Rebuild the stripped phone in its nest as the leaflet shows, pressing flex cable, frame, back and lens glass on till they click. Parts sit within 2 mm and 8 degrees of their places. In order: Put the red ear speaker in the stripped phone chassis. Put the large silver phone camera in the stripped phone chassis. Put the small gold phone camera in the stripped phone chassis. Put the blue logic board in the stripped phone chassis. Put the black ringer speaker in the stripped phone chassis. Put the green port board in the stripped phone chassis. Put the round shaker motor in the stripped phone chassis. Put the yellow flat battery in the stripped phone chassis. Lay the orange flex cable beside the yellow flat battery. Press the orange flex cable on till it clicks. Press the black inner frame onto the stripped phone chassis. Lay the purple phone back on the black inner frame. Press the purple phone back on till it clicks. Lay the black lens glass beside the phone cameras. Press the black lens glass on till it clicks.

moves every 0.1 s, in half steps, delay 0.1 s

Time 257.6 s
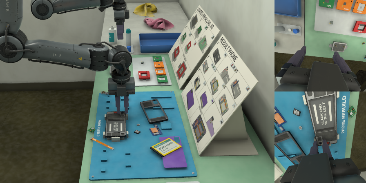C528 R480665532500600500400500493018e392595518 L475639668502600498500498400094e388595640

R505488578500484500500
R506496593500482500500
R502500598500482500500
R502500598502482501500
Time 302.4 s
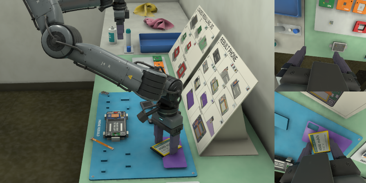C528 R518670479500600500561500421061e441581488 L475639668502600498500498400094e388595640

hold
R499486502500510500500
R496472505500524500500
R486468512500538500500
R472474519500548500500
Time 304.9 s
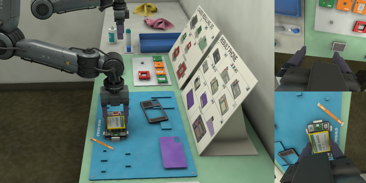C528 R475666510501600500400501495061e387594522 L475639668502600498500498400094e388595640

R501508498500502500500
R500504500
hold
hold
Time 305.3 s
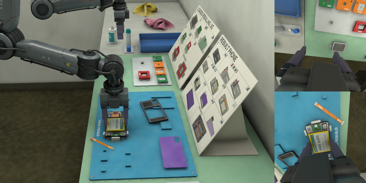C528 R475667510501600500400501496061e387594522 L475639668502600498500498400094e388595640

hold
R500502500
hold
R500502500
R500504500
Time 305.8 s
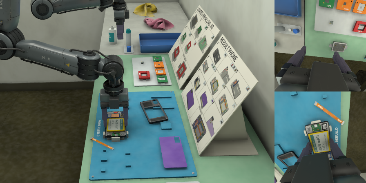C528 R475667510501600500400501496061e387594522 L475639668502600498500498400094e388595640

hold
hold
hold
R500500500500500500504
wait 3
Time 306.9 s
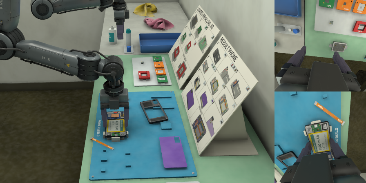C528 R475667510501600500400501495065e387594522 L475639668502600498500498400094e388595640

R469480481499468494460
R451492469499460494460
R443498466501456496500e464488523
R443500466501454496500
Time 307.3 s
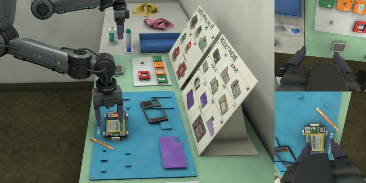C528 R467664505504600500405504468064e379591526 L475639668502600498500498400094e388595640

R448502469501454496464
R454506474504456495500
R465512480504456495500
R478518486504458495500
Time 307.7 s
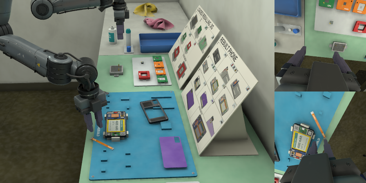C528 R456665498508600504422509438021e376590530 L475639668502600498500498400094e388595640

R487516490501470498500
R497512498500484500500
R499508502
R500504500501498498500
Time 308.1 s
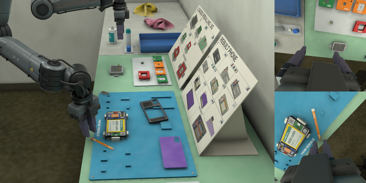C528 R454668497508599507436510424021e375590527 L475639668502600498500498400094e388595640

hold
hold
R502500501
hold
hold
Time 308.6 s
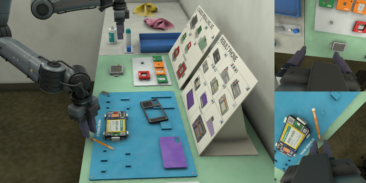C528 R454668497509599507437511423021e375590527 L475639668502600498500498400094e388595640

hold
R502508501503500500500
R502516501505500496500
R502518501e495498484
R500516500
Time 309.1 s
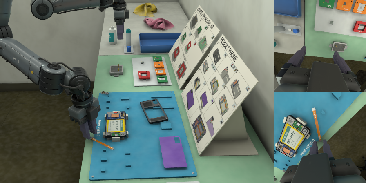C528 R454671497510599510437514424021e376590525 L475639668502600498500498400094e388595640

R500510500
R502506501
hold
hold
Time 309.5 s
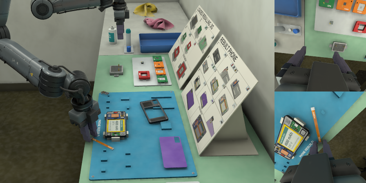C528 R454673497510599510437514424021e375590524 L475639668502600498500498400094e388595640

hold
R500500500500500500497
hold
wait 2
R500500500500500500497
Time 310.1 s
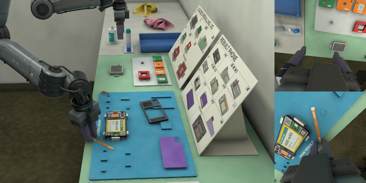C528 R454673497510599510437514424018e375590524 L475639668502600498500498400094e388595640

hold
R500500500500500500497
hold
R500500500500500500497
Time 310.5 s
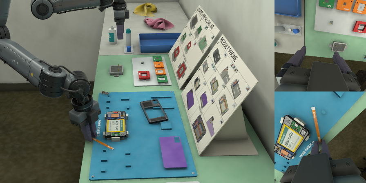C528 R454673497510599510437514424012e375590524 L475639668502600498500498400094e388595640

hold
hold
R500500500500500500496
R500500500500500500508
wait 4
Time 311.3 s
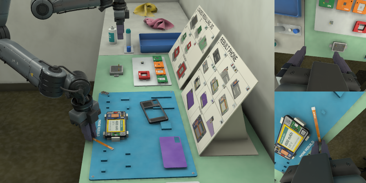C528 R454673497510599510437514424012e375590524 L475639668502600498500498400094e388595640

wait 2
R500484500500508500500
R502468504499516502500
R512462517498524503500
R522462527496530505500
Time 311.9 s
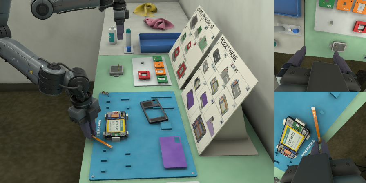C528 R455668498510599508431513429012e376590530 L475639668502600498500498400094e388595640

R530470536496532505500
R535482543496532505500
R539490548498532506500
R537496550499532504500
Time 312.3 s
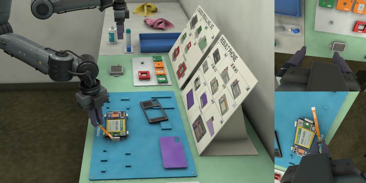C528 R462662507508600503415508448012e375590528 L475639668502600498500498400094e388595640

R536498548499532504500
R533500546498532506500
R532502543499532504500
R529504538499532504500
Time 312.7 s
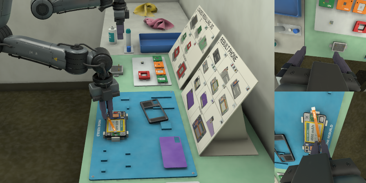C528 R470662518504600500404504471012e380591520 L475639668502600498500498400094e388595640

R522510530501532506500
R517516521501530506500
R509518512500520503500
R503516502
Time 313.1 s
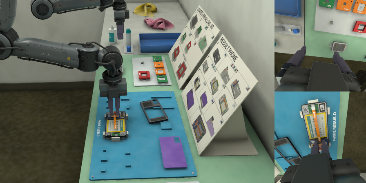C528 R474665523500600500400500494012e386593519 L475639668502600498500498400094e388595640

R498510499500502500500
R500504500
hold
hold
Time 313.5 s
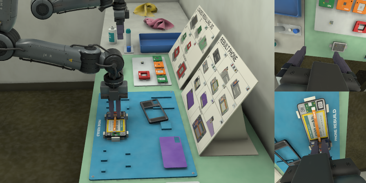C528 R474667524500600500400500497012e386593519 L475639668502600498500498400094e388595640

hold
R501502498
R500504500
R500504500
R498504499
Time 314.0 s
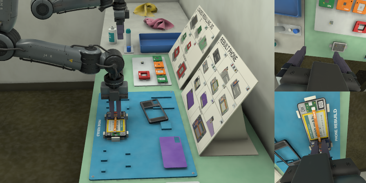C528 R474667524500600500400500496012e386593519 L475639668502600498500498400094e388595640

R500504500
hold
hold
R500500500500500500510
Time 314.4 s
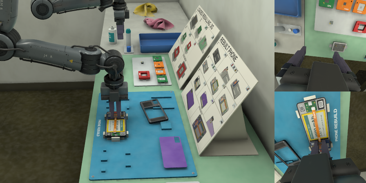C528 R474668524500600500400500496012e386593519 L475639668502600498500498400094e388595640

R500500500500500500504
hold
hold
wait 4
R500494497500494500500
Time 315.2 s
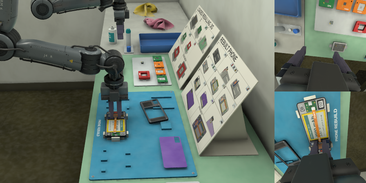C528 R474668524500600500400500496016e386593519 L475639668502600498500498400094e388595640

R499488494500486500540
R499490492500476500540
R502496491500470500540
R500500490500468500540
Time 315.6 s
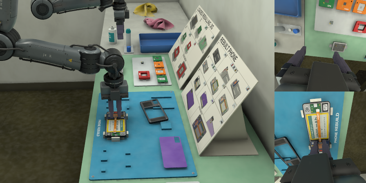C528 R474666522500600500402500480029e386593519 L475639668502600498500498400094e388595640

R500500490500468500540
R500500490500468500540
R501500488500468500532
R501500488500466500500
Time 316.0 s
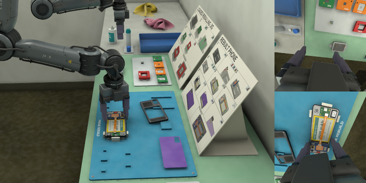C528 R474666519500600500410500456087e387593518 L475639668502600498500498400094e388595640

R500500490500466500500
R500500490500468500500
R501500488500468500500
R501500488500468500500
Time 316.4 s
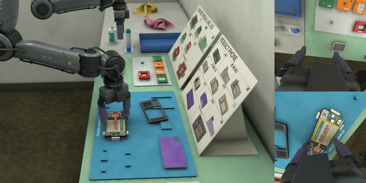C528 R474666518500600500423500437090e387594518 L475639668502600498500498400094e388595640

R500500490500468500500
R500500490500468500500e510504490
R500500490500468500500
R501500488500468500500
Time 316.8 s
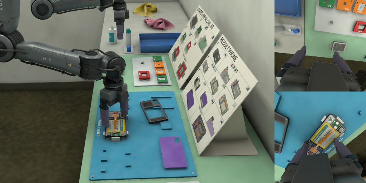C528 R475666515500600500444500417090e389594516 L475639668502600498500498400094e388595640

R500500490500468500500
R500500490500468500500
R500500490500468500500
R500500490500466500500
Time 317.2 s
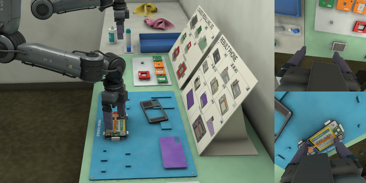C528 R475666513501600500466500406090e391594515 L475639668502600498500498400094e388595640

R499500492500466500500
R501500493499468502500
R501500493500470503500
R502502494502472501500
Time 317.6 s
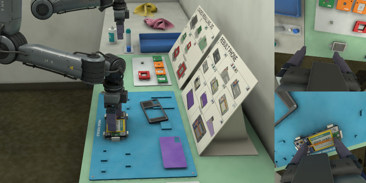C528 R475666511500600500491500400090e393595513 L475639668502600498500498400094e388595640

R501504496500476500500
R498506496
R498506499500496500500
R499508502
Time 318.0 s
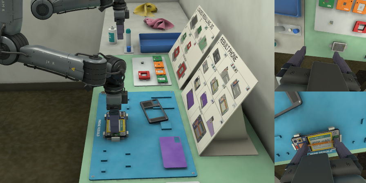C528 R475667510500600500503500400090e394594511 L475639668502600498500498400094e388595640

R499508502
R497510500
R497512500500502500500
hold
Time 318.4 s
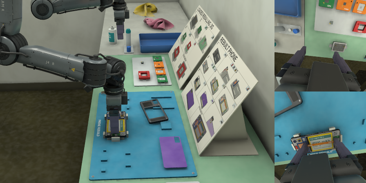C528 R475668510500600500503500400090e393594510 L475639668502600498500498400094e388595640

hold
R496512502
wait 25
R497506500
R500498500500504500500
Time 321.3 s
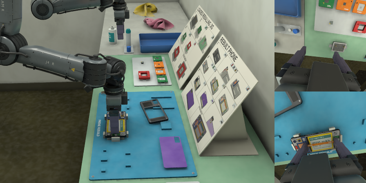C528 R475668510500600500503500400090e393594510 L475639668502600498500498400094e388595640

R505486504500514500500
R514474511501524498492
R532478525503538500500
R547488537503548500500
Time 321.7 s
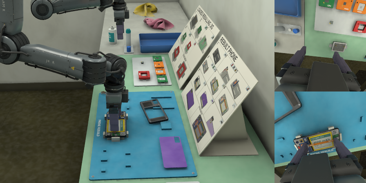C528 R477664512501600501489501401090e395595518 L475639668502600498500498400094e388595641

R558494545501552498500
R559498548501552498500
R559500548502550497500
R562500548502550497500
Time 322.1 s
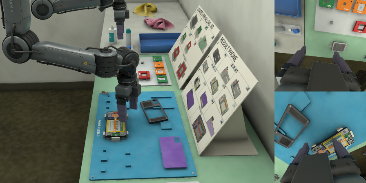C528 R490663522502600502451503413082e404596519 L475639668502600498500498400094e388595641

R560500547501552496500
R557500544501552496500
R548502540502550497500
R543502536501550496500
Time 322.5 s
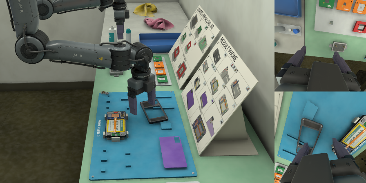C528 R502663532505600502421505439082e413596519 L475639668502600498500498400094e388595641

R535508530501550496500
R527514521501548496500
R516516512500536497500
R505516504500522497500
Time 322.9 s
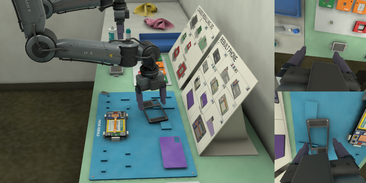C528 R510665538508600500404507472082e418595519 L475639668502600498500498400094e388595641

R500510500
hold
R500500500500500500500
hold
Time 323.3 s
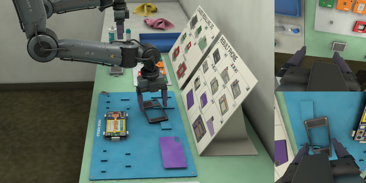C528 R510667538509600499403508479082e418595519 L475639668502600498500498400094e388595640

R500502500
R500506500
R502512501e506498492
R502514501
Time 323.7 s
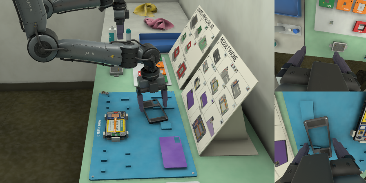C528 R510668538509600499403508479082e419595519 L475639668502600498500498400094e388595640

R501510498
R501508498
R500506500
hold
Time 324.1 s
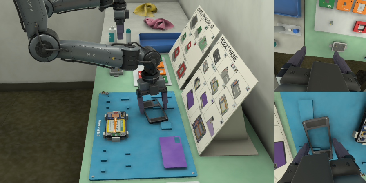C528 R510670538509600499403508479082e420595518 L475639668502600498500498400094e388595640

hold
R500500500500500500494
hold
hold
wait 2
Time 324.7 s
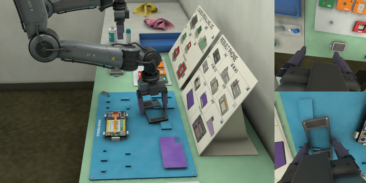C528 R510670538509600499403508479079e420595518 L475639668502600498500498400094e388595640

R500500500500500500494
hold
R500500500500500500494
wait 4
R497482498500502500500
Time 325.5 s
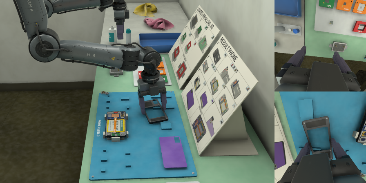C528 R510670538509600499403508479073e420595518 L475639668502600498500498400094e388595640

R491466493500504503500
R467462477500506503500
R445466460500508503500
R427478448499508504500
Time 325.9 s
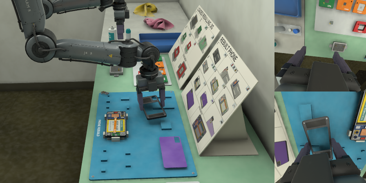C528 R505663535508600499402507482073e411596518 L475639668502600498500498400094e389595640

R422490444501508506500
R422498444502508504500
R425502447500508503500
R431502452499508504500
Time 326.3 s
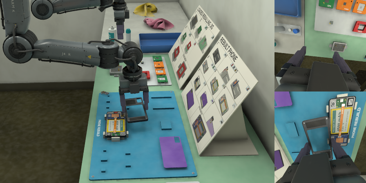C528 R490661524505600500401505488073e398596519 L475639668502600498500498400094e388595640

R444504459501508506500
R458512470501508506500
R470520479500508503500
R485520491
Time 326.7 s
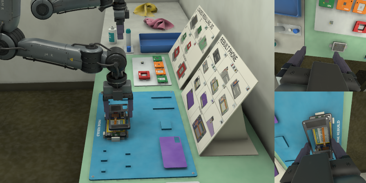C528 R476663514501600500400501495073e387594522 L475639668502600498500498400094e388595640

R497514498499502502500
R501508498
hold
hold
